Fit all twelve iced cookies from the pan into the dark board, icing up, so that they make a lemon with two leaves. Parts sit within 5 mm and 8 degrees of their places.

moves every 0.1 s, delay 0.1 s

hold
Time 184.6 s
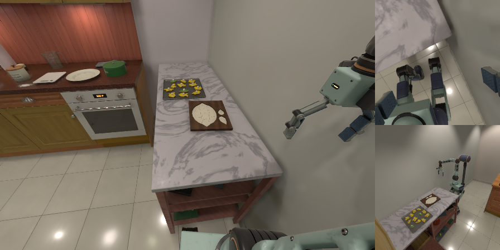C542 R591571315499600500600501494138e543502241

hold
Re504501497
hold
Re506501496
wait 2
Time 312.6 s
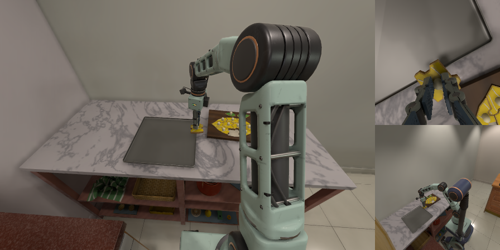C542 R521621383499600500536500593016e537518304

R560500506500508499500
R561500506500508499500
R560500506499507500500
R557502505500507500500
R553504505500507499500
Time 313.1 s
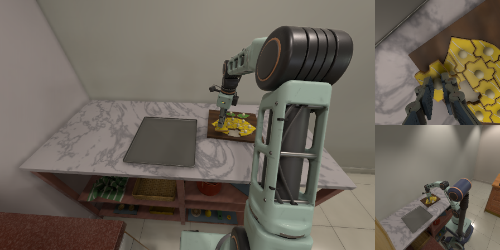C542 R553622387499600500549500587016e548519305

R542507504500506499500
R530509503500504499500
R517510502
R507509501500501500500
R502508500
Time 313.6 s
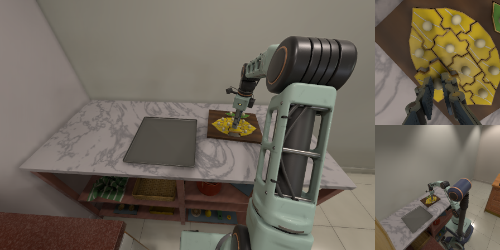C542 R568626389500600499555501584016e554523309

R501507500
R500506500
R499504500
hold
R500500500
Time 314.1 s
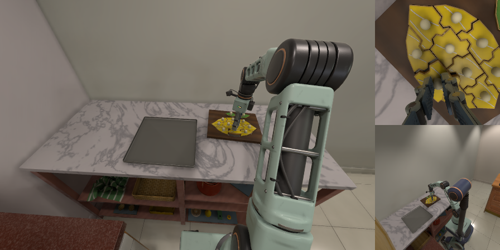C542 R568629389500600500555500583016e554524309

R500500500
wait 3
R499501500
R499502499
R499503499
R499503499
R499504500
R500505500
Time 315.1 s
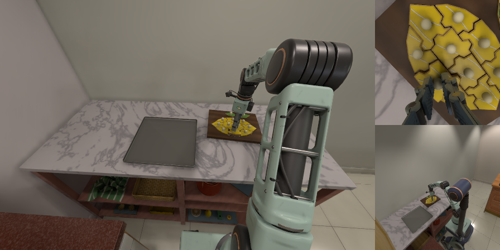C542 R567630388500600500555500583016e554524310

R500505500
R500504500
R500504500
R500504500
hold
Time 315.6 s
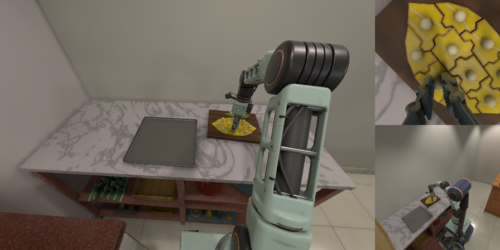C542 R567633388500600500555500583016e554524311

R500501500
R500500500
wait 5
R500500500500500500511
hold
hold
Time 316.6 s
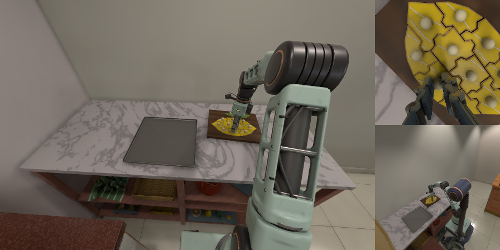C542 R567633388500600500555500583016e554524311

hold
R500499500
R500497500
R500490500
R500480500
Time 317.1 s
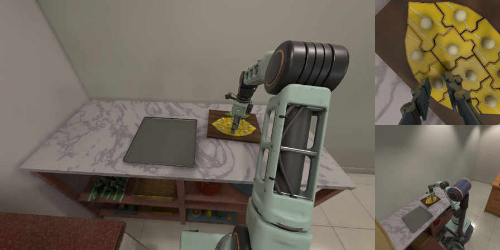C542 R567632388500600500555500583027e554524310

R500468498
R499460495
R498455491500500500523
R497457487
R497465485
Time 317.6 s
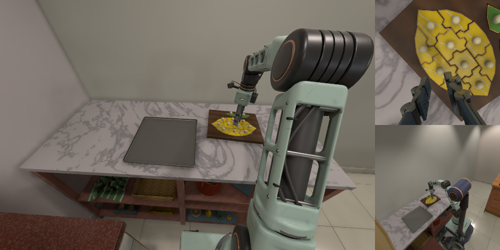C542 R567613385500600500555500583032e552517301

R497477483
R497487483
R497494484
R497499486
R497501488
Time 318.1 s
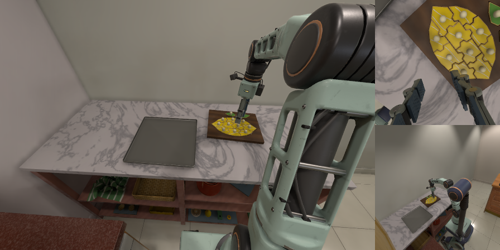C542 R565603377500600500555500584050e550512293

R498500492
R499500496
hold
hold
hold
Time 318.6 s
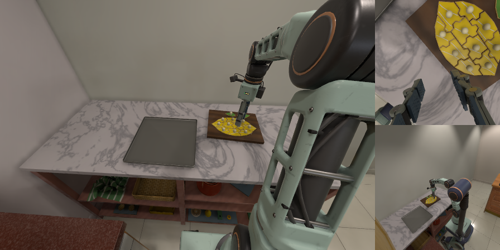C542 R564603374500600500555500583050e549510290

hold
hold
hold
hold
hold
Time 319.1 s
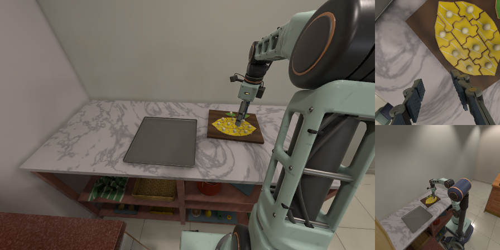C542 R564603374500600500555500583050e549511290

hold
hold
hold
hold
hold
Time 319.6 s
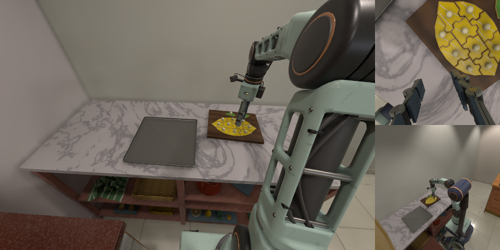C542 R564603374500600500555500583050e549511290

done
